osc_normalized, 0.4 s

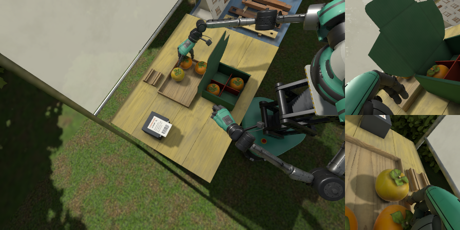R 714 -236 854, 6 9 -99, 81 57 10, 65, tips 15 -7 124, 15 101 125, 6 44 74, -10 41 66, -22 40 59. L 539 146 935, 21 -36 -91, -46 78 -42, 43, tips 15 -16 124, 24 -74 125, 6 -74 125, -10 -40 66, -21 -40 59. Base. Camera 676 453 1809, 10 -33 -94, -99 -4 -10

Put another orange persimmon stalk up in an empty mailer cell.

[0.000, 0.000, 0.000, 0.000, 0.000, 0.000, 0.10, 0.001, 0.060, -0.001, 0.000, -0.095, 0.002, 0.000, 0.000, 0.000, 0.000, 0.000, 0.000, 0.000, 0.000, 0.000, 0.000, 0.000, 0.000, 0.000, 0.000, 0.000, 0.21, 0.000, -0.023, -0.004, -0.001, 0.002, -0.001, 0.000, 0.008, -0.004, 0.008, 0.000, 0.000, -0.002, 0.007, 0.003, 0.000, 0.000, 0.000]
